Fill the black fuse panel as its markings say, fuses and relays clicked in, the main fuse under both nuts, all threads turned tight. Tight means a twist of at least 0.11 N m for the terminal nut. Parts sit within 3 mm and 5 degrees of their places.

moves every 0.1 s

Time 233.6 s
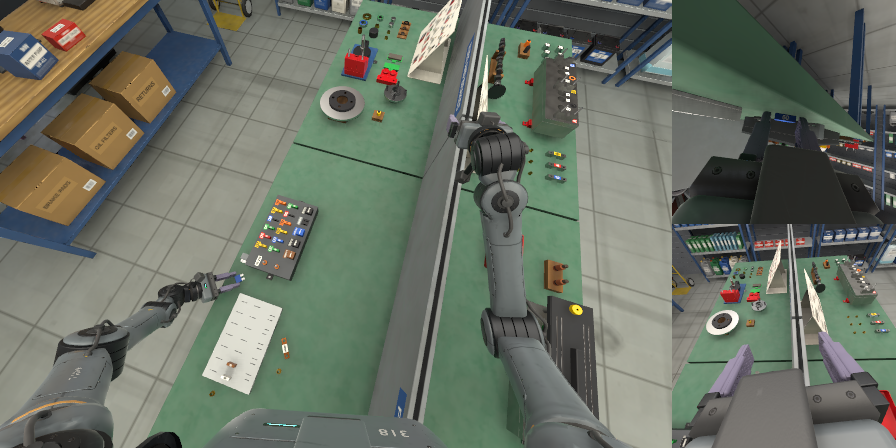C568 R587617367523549584597491479094e592635244 L403740286572559536455500589037e386628233

hold
hold
L500501501500500500500
hold
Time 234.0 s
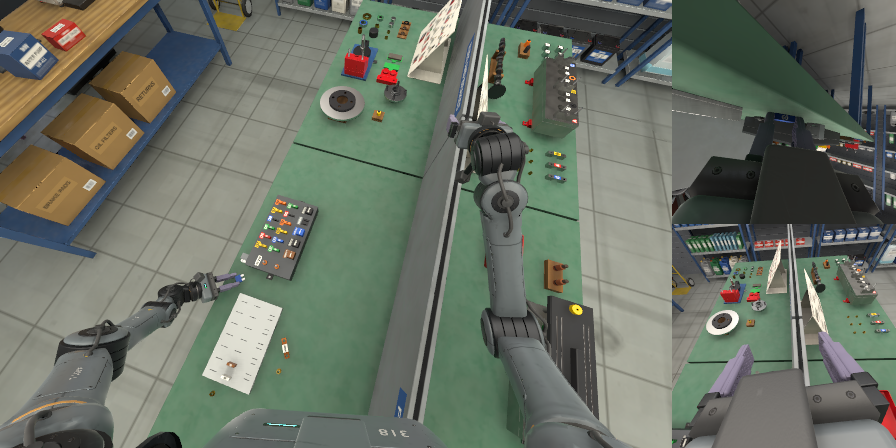C568 R587617367523549584597491479094e592635244 L403740286573559536455500589028e386628233

L500499501
L500496501
L500484502
L499468501
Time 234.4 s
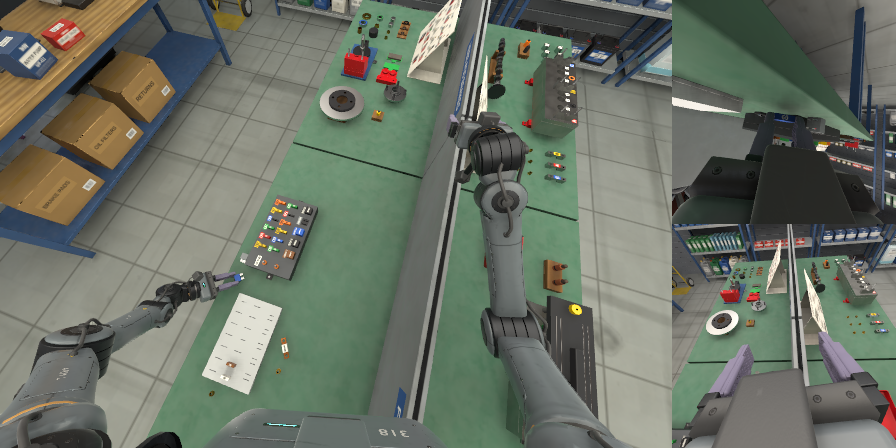C568 R588616367523549584597491479094e592635244 L403735286572559536455500589028e381624234

L498456500
L499451500499499499500
L503457502495496498500
L506470507489491496500
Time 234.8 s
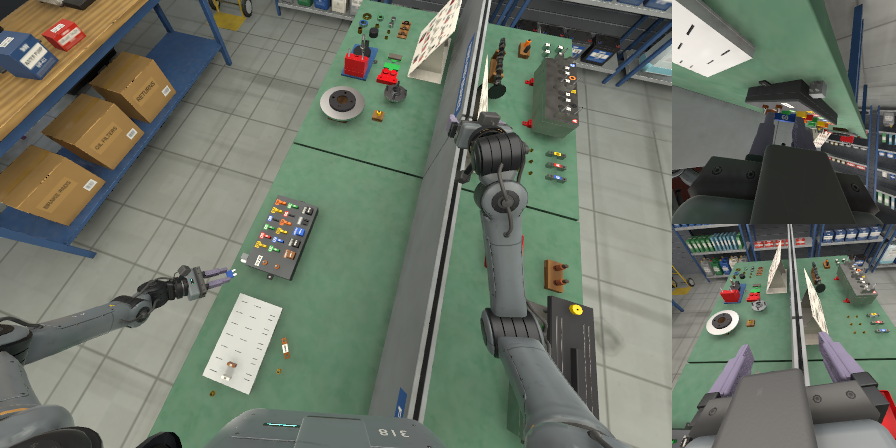C568 R587617367523549584597491479094e592635244 L403716287571560537450505587028e366602234

L510484513483483494500
L512494519476476492500
L513500522472471490500
L514501524472469489500
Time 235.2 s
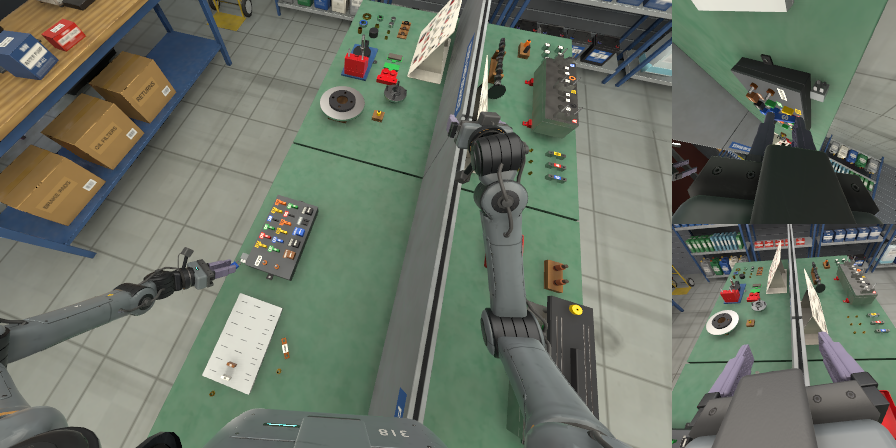C568 R587616367523549584597491479094e592635244 L409714296565565540426541554028e363597235

L515501524472467489500
L514501524473466489500
L514501524474466488500
L514501523475465487500
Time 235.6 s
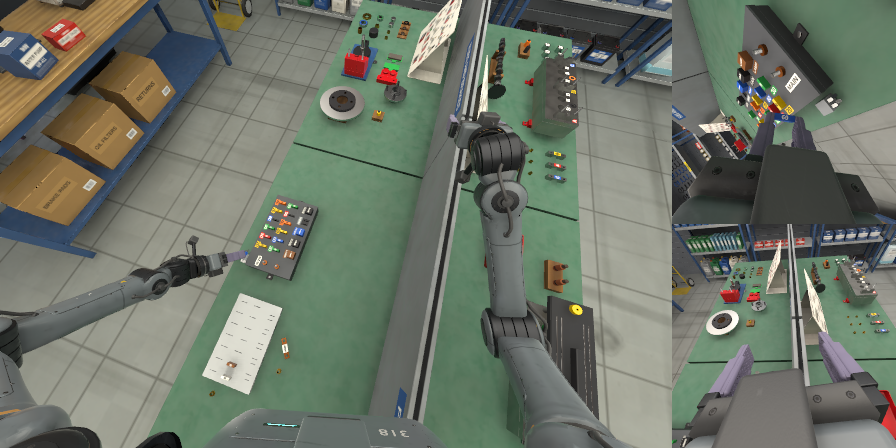C568 R587617367523549584597491479094e592635244 L414714305557570543422563500028e365599237

L514501524477464487500
L514501524478464487500
L514501523479464486500e508508510
L514500523480463485500
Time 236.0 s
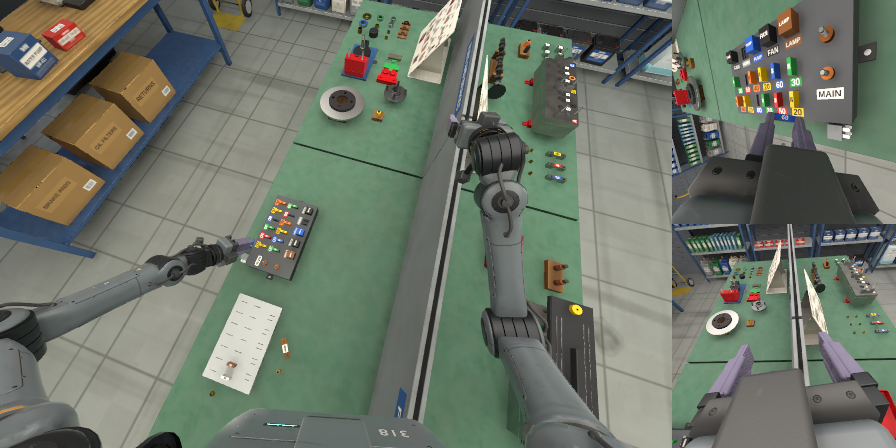C568 R587617367523549584597491479094e592635244 L420715315547575547453566442028e368603240

L514500524481462485500
L515501524481462485500
L514501523483462484500
L514500523485461484500
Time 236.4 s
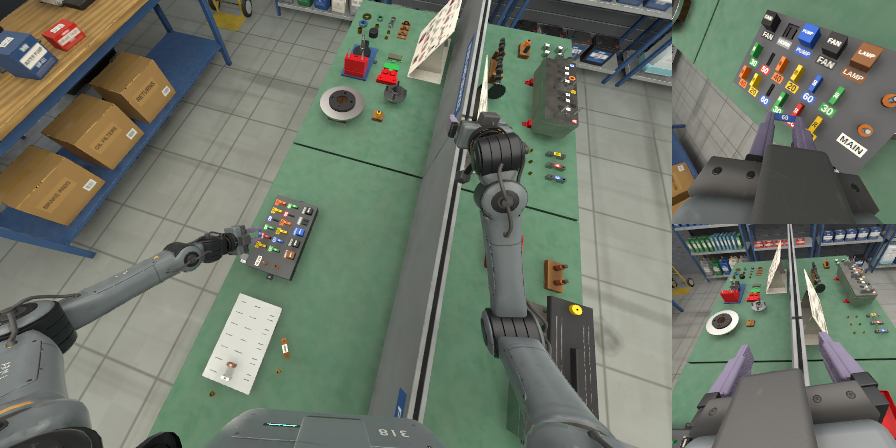C568 R587617367523549584597491479094e592635244 L427715327536579550519547414028e373609243

L514500523486461484500
L514501524487461483500
L513501524488461483500
L513500523489461483500e520517509
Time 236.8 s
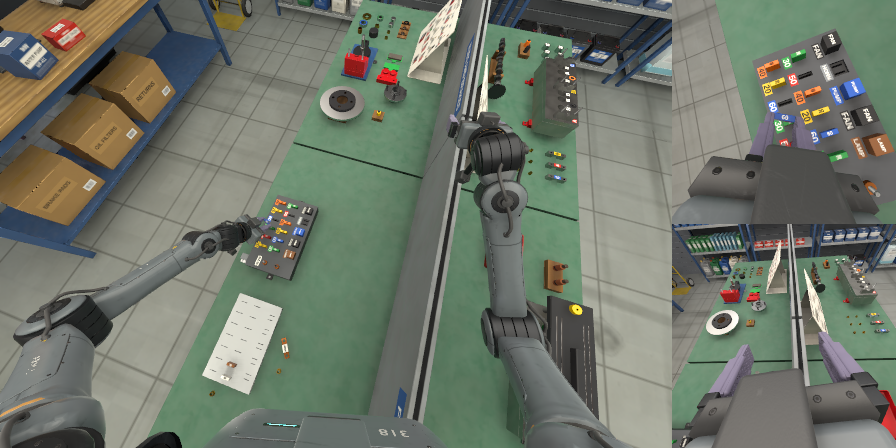C568 R587617367523549584597491479094e592635244 L432715336527580553569523431028e380617246

L512502520492465484500e520516508
L510507517494471487500
L507513511496481491500
L504517506499490496500
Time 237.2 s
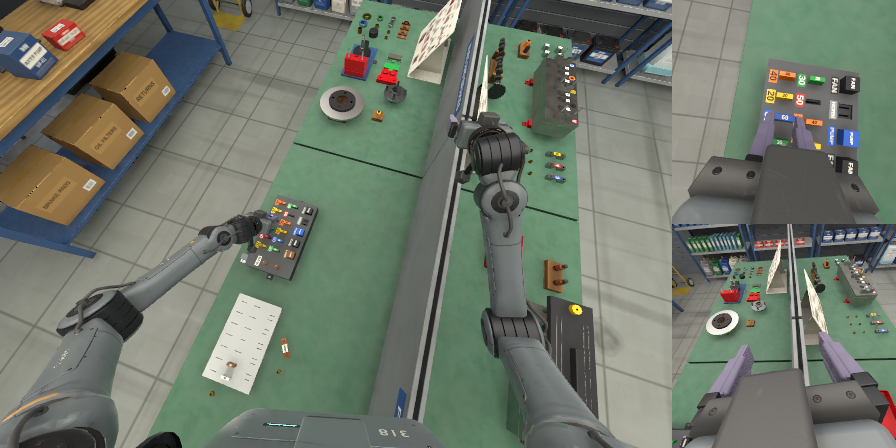C568 R588617367523549584597491479094e592635244 L437719344519581555594501467028e389624249

L500516502500496499500
L500510499
L500504500
L500502500
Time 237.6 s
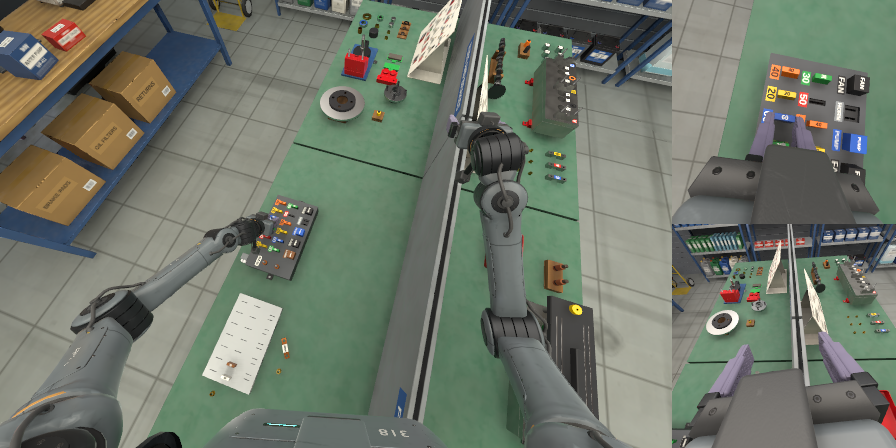C568 R587617367523549584597491479094e592635244 L437723344518581556595500469028e393626249

hold
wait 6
L500502499499500499500
L500505499
L500508500500500499500
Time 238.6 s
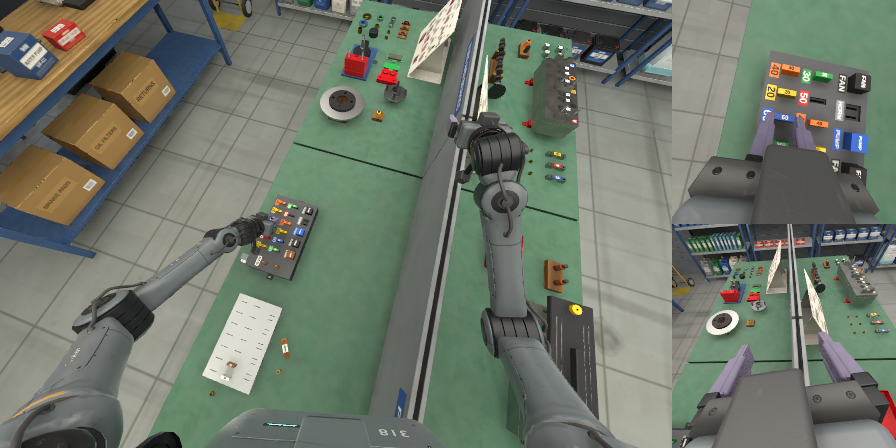C568 R587617367523549584597491479094e592635244 L437725344519582555595499469028e393626249

L500509499
L500510498
L500510496
L500511494
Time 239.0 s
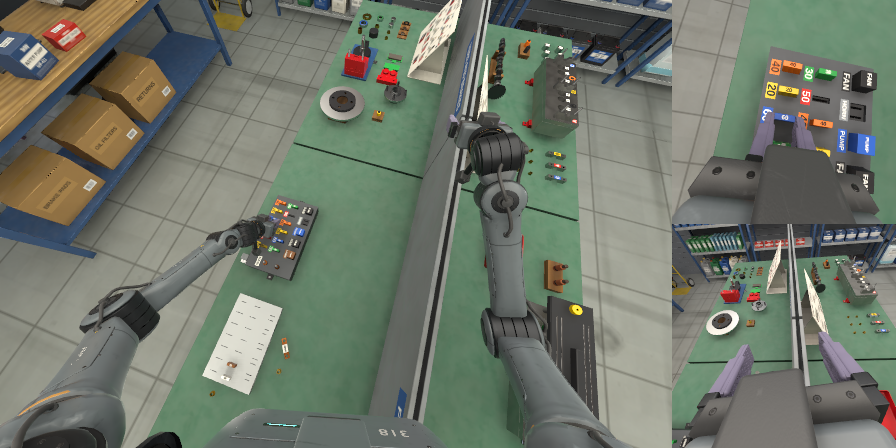C568 R587617367523549584597491479094e592635244 L437727344519581556595499469028e395628249

L499514493
L499517493
L499515493
L499515493
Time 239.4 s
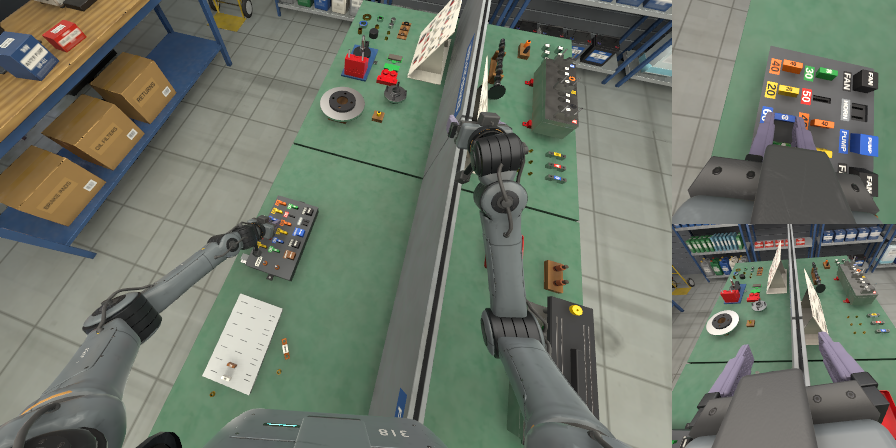C568 R587617368523549584597491479094e592635244 L437729344520579558595499469028e396629248

L499513493
L499510493
L500505496
L500500499
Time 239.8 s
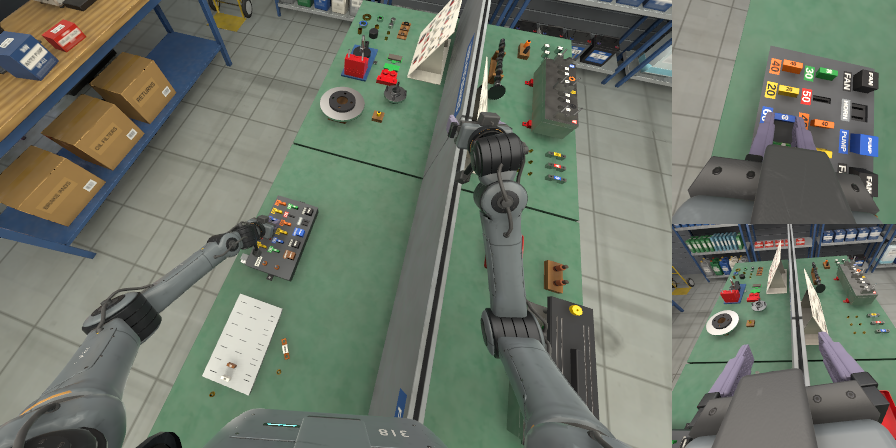C568 R587617367523549584597491479094e592635244 L437728344520580557595499469028e396629248

L500499499
L500499499
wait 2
L500499499500500500516
hold
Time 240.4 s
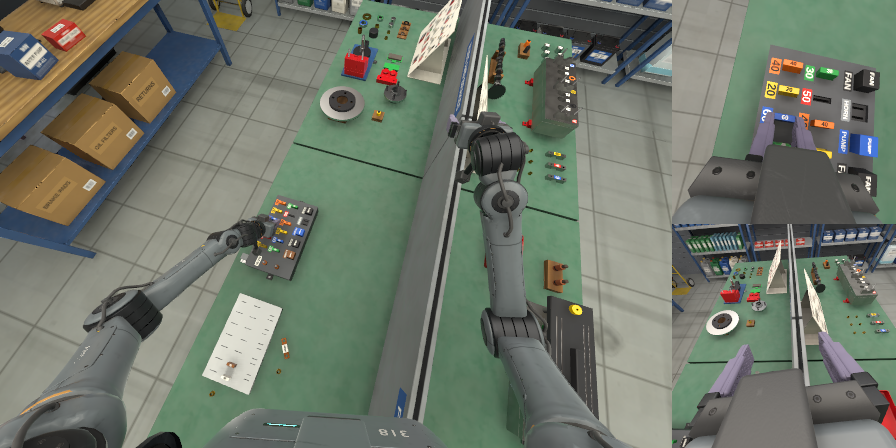C568 R587616367523549584597491479094e592635244 L437728344519581556595499469028e396628249

hold
hold
hold
hold
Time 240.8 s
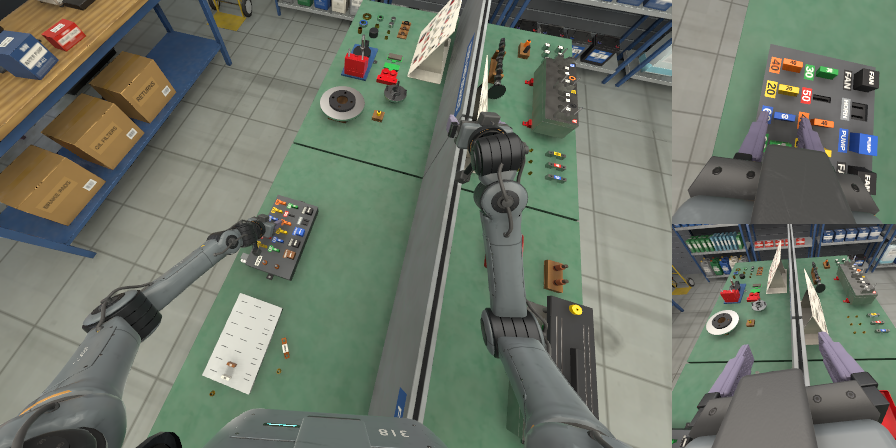C568 R587617367523549584597491479094e592635244 L437728344519581555595499469044e396628249

L500497500
L500491500
L499484499499502501500
L497476497499504503500
